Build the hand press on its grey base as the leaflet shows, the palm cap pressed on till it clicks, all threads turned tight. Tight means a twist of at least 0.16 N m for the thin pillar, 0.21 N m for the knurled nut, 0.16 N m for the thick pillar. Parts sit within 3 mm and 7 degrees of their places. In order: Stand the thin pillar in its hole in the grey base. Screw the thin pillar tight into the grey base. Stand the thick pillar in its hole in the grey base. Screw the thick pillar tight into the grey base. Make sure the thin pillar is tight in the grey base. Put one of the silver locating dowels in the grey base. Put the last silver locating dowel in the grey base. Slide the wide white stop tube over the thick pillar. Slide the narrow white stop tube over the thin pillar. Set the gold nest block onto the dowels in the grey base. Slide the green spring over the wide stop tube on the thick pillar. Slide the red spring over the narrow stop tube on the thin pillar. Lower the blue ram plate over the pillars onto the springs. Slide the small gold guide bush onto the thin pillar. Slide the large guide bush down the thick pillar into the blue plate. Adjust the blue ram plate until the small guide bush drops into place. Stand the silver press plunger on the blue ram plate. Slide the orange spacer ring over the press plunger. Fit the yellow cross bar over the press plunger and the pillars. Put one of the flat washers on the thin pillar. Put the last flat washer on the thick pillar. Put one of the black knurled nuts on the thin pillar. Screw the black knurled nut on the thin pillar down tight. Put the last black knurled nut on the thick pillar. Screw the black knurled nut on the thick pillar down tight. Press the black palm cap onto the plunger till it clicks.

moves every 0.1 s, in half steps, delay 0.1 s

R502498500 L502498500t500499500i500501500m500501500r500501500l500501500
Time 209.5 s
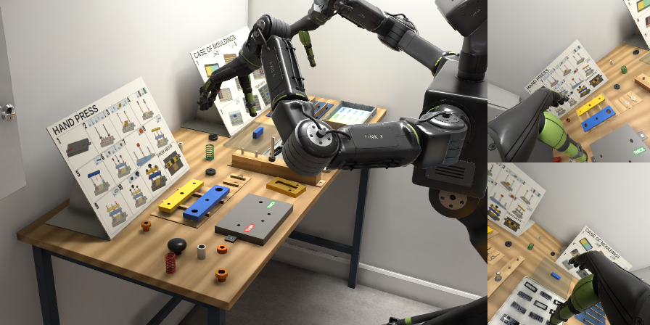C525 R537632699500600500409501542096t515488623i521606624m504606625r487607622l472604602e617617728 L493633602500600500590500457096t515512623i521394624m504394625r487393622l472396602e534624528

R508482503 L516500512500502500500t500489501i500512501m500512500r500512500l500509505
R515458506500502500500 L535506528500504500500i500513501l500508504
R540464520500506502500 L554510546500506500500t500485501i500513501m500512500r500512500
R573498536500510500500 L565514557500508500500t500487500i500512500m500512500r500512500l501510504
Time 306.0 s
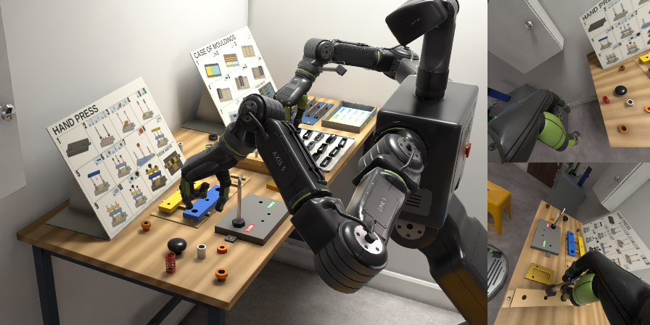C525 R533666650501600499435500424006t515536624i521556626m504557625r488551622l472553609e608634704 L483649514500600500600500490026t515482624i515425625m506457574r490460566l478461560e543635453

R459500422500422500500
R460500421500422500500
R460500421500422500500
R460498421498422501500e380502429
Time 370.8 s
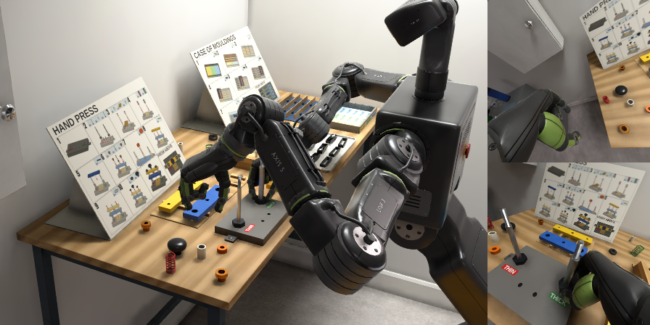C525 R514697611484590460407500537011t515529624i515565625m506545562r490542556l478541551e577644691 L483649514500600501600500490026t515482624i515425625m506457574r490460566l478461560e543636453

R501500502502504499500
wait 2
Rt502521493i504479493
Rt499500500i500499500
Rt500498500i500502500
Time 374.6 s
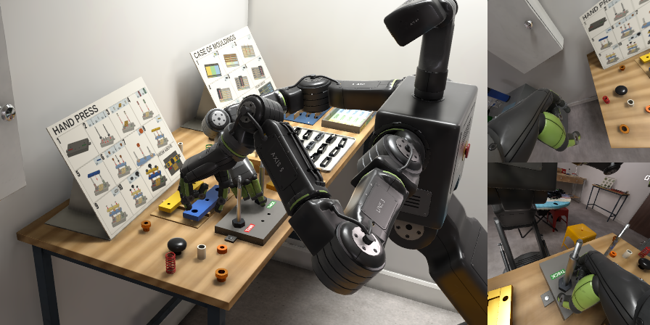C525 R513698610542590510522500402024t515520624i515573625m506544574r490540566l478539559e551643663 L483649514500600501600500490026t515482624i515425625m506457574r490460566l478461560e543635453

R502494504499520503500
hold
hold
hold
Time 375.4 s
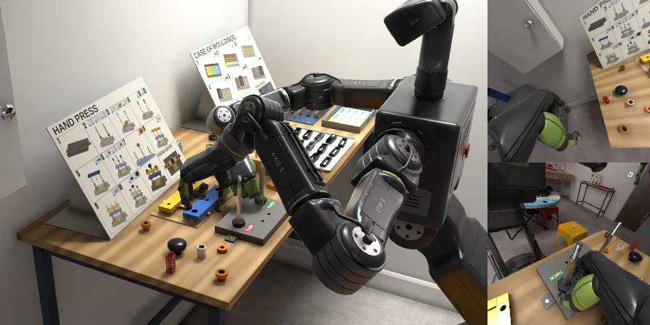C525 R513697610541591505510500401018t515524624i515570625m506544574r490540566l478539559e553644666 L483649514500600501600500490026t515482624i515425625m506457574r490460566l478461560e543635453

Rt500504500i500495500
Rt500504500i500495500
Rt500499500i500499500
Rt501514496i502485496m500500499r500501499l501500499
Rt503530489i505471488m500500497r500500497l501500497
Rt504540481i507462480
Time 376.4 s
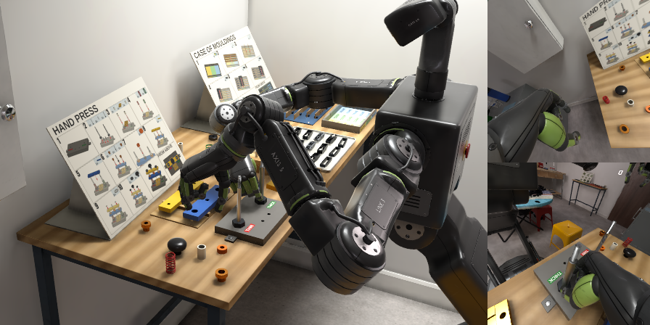C525 R513696610542591498495500400002t516534623i516558624m506544569r490540561l479540555e556644671 L483649514500600501600500490026t515482624i515425625m506457574r490460566l478461560e543635453

R504506505500540500500
R504506505500542500500t504533483m500500497r500501497l500500498
R506506504500542500500
R505506502500542500500i506468482m500500497r500501498l500501498e536494538
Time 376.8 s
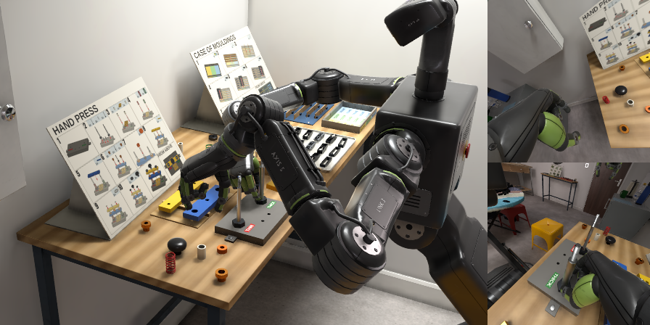C525 R513696611540591485466500406001t516535623i517559624m506544566r490541558l479540553e563643680 L483649514500600501600500490026t515482624i515425625m506457574r490460566l478461560e543635453

R505506502500542500500
R507506501500542500500t504533483m500501498r500501498
R507506501502540499500
R507506501502540499500
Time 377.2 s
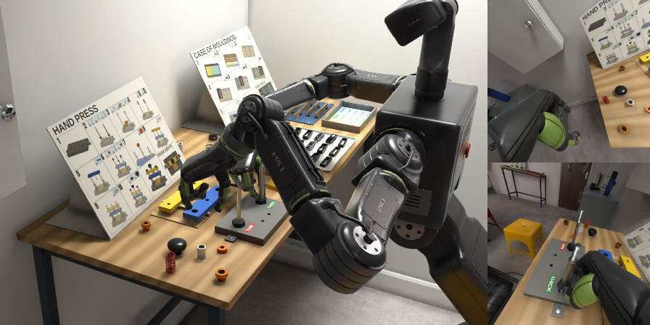C525 R513696611534590474439500421002t516535623i517559624m506545563r490542557l478541552e571641687 L483649514500600501600500490026t515482624i515425625m506457574r490460566l478461560e543635453

R507506501500542500500i506468481r500501499l500500499e526476523
R507506501500542500500
R506506499500536500500
R504506498500526500500
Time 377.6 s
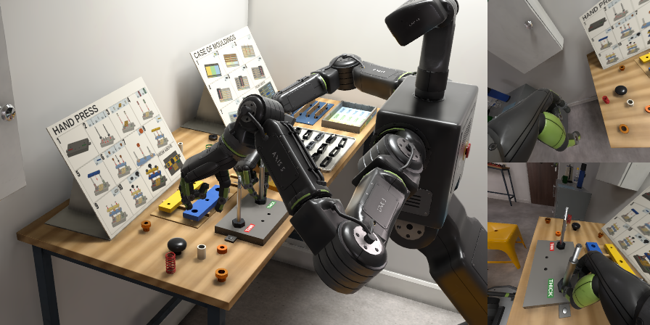C525 R513696611525591466419500441002t514535622i517559625m506545563r490542556l478541551e576635691 L483649514500600501600500490026t515482624i515425625m506457574r490460566l478461560e543635453

R504508498500518500500
R504508498500516500500
R504508498500516500500
R504508498500514500500
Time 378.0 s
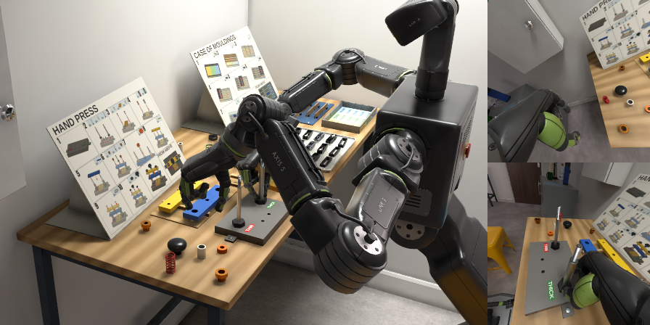C525 R513696611521591463413500450002t514535622i517560625m506545563r490542556l478541551e577632692 L483649514500600501600500490026t515482624i515425625m506457574r490460566l478461560e543635453

R500498500500498500500
hold
hold
hold
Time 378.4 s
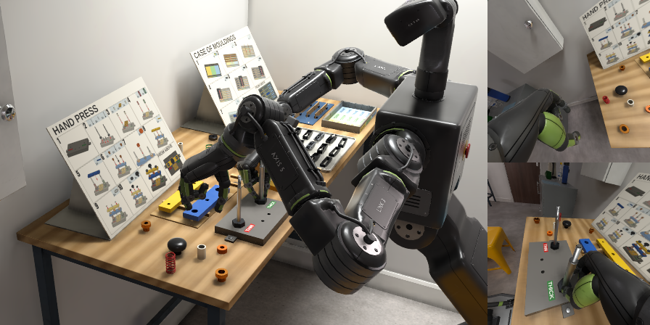C525 R513696611522591464414500449002t514535622i516560625m506545563r490542556l478541551e577632692 L483649514500600501600500490026t515482624i515425625m506457574r490460566l478461560e543635453

hold
Rr499501500
Rt504524489i504475487m500500502r500500501l500500501
Rt502503498i500496497m500499505r500499503l501499503
Rt501486502i499513501m500500507r500499506l501498507
Rt501482502i498516501m500499505r500499505l501498505
Rt501481502i498517501m500500502
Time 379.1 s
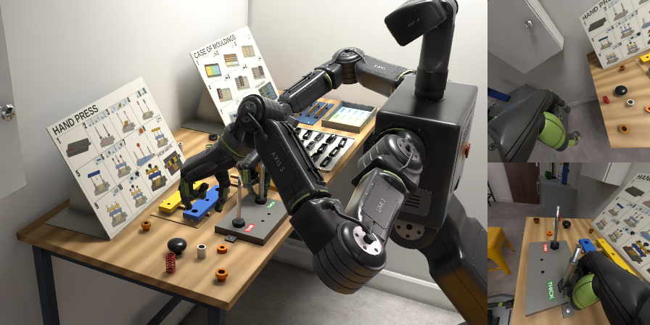C525 R513696611522591464414500449009t515530623i516565624m507544569r490542560l479540555e577632692 L483649514500600501600500490026t515482624i515425625m506457574r490460566l478461560e543635453

Rt500490501i499507500m500500502r500500502l500500502
Rt500498500i500501500m500500504r500500502
Rt500502500l500500502
R503490501r500500502
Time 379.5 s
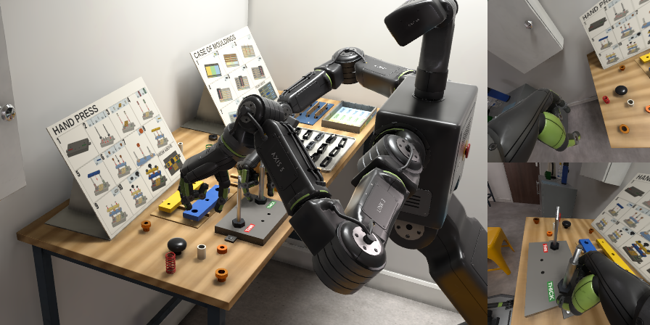C525 R513696611522591464414500450028t515516624i515576625m507544573r490541563l478539558e577632692 L483649514500600501600500490026t515482624i515425625m506457574r490460566l478461560e543635453

R503480501
R503466501
R503452501r500499501
R503432501
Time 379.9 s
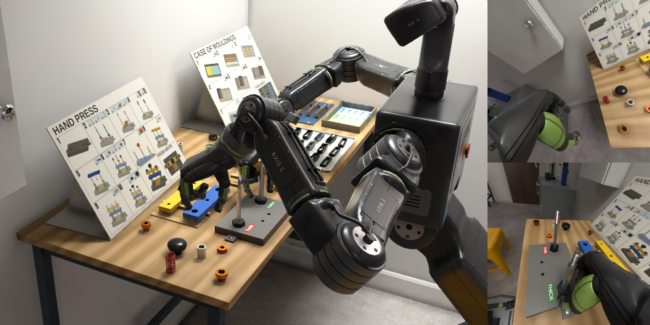C525 R513691611521591464414500450026t515518624i515575625m507544574r490541565l478539559e578629693 L483649514500600501600500490026t515482624i515425625m506457574r490460566l478461560e543635453

R502414499r500499501e511456504
R503404501e509452500
R503400501e508454498
R503412501e508462498
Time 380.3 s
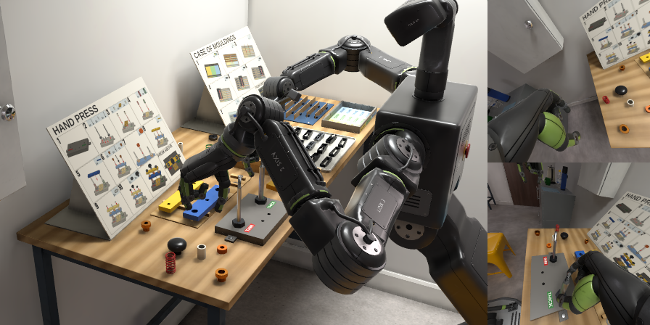C525 R513673611521591464414500450026t515518624i515575625m507544574r490540566l478539559e580620693 L483649514500600501600500490026t515482624i515425625m506457574r490460566l478461560e543635453

R503430501e505470497
R503458501
hold
hold
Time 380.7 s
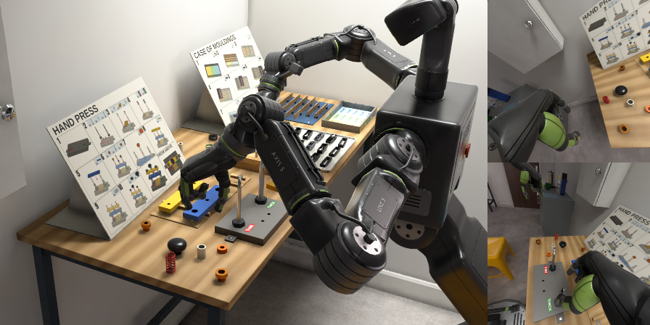C525 R513661611521591464414500450026t515518624i515575625m507544574r490540566l478539559e581616693 L483649514500600501600500490026t515482624i515425625m506457574r490460566l478461560e543635453

hold
hold
hold
R502502499500480500500t500503500i500497500
R499506498500460500500t501513498i502487498m500500498r500500498l501500499
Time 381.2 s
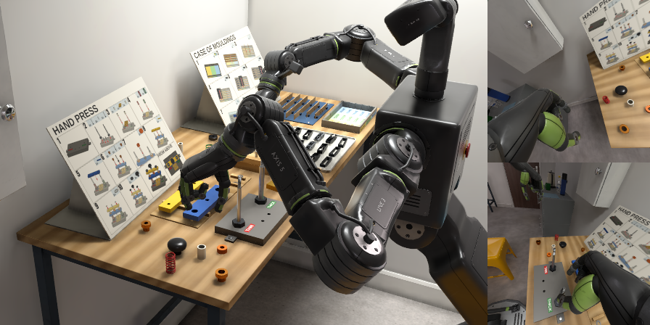C525 R513661611522591464414501448026t515518624i515575625m507544574r490540566l478539559e580617692 L483649514500600501600500490026t515482624i515425625m506457574r490460566l478461560e543635453

R496510497500442500500t500506499i500494499m499500500r499500500l501500500
R498512496500432500500t500499500i500502500m500500501r500500501l500500501
R498512496498428501500t499494501r500500501l500500501e436534453
R500512496498428501500e436520444
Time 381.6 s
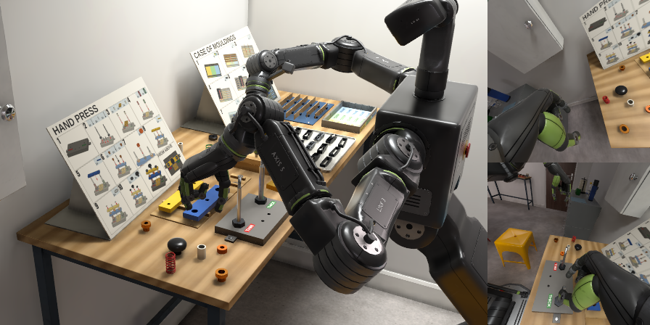C525 R513664611536591477445501417018t515524624i516570625m506544574r490540566l479539559e568626685 L483649514500600501600500490026t515482624i515425625m506457574r490460566l478461560e543635453

R500512496501428502500
R502514495501428502500
R502522495500436500500
R503540496502446499500
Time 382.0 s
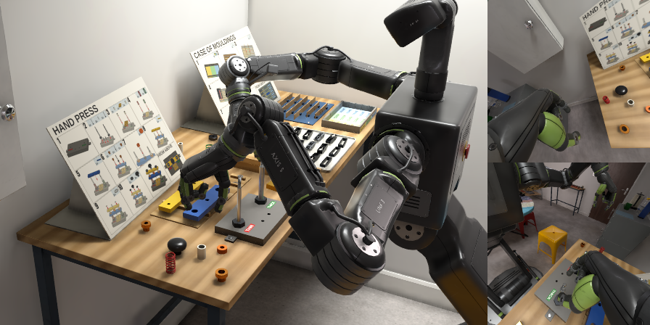C525 R513667610542591497494499400023t515521624i515573625m507544574r490540566l479539560e555630671 L483649514500600501600500490026t515482624i515425625m506457574r490460566l478461560e543636453

R502572499502468499500e475528461
R503596501
R504588503
R503562501
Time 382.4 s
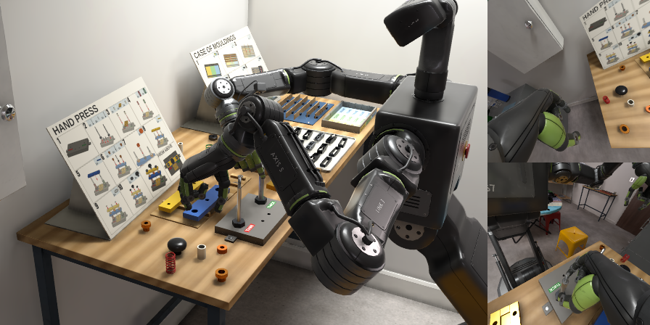C525 R513683610543590506513500401023t515520624i515573625m507544574r490540566l479539560e552638666 L483649514500600501600500490026t515482624i515425625m506457574r490460566l478461560e543635453

R502532499
R502514499
hold
hold
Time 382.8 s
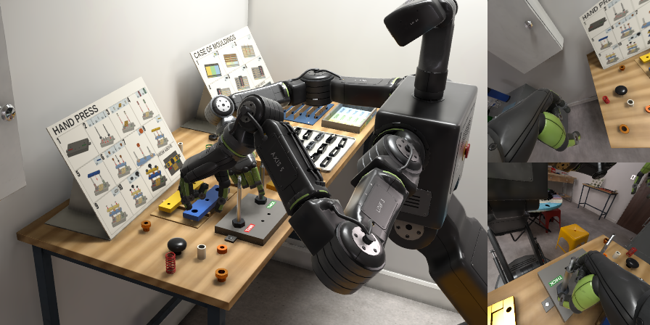C525 R513690610542590506513500401023t515520624i515573625m507544574r490540566l479539560e552641666 L483649514500600501600500490026t515482624i515425625m506457574r490460566l478461560e543635453

hold
R504512503
R504528503499500503500
R503534501
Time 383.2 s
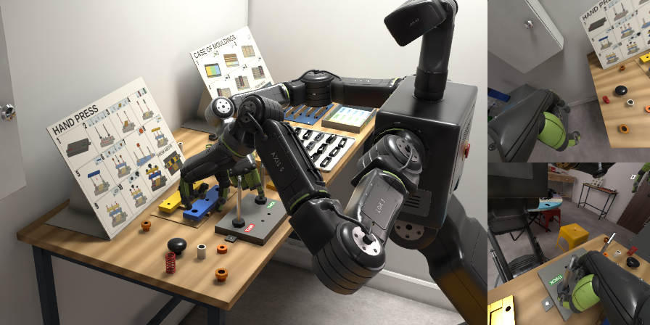C525 R513693610542591505513500401023t515520624i515573625m507544574r490540566l479539560e553643666 L483649514500600501600500490026t515482624i515425625m506457574r490460566l478461560e543635453

R503530501
R503518501e498502496
hold
hold
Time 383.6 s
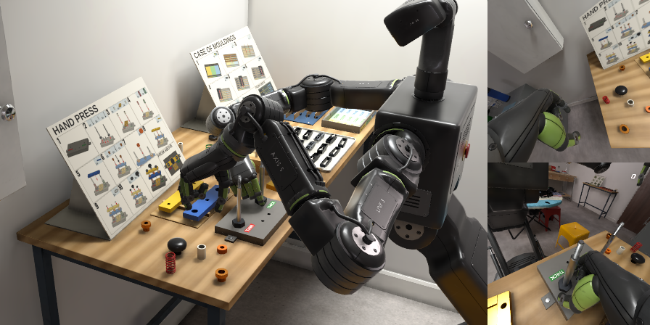C525 R513697610541591505513500401023t515520624i515573625m507544574r490540566l479539560e552644665 L483649514500600501600500490026t515482624i515425625m506457574r490460566l478461560e543635453

hold
Rt500505500i499496500
hold
Rt500505500
Rt500504500i500496500
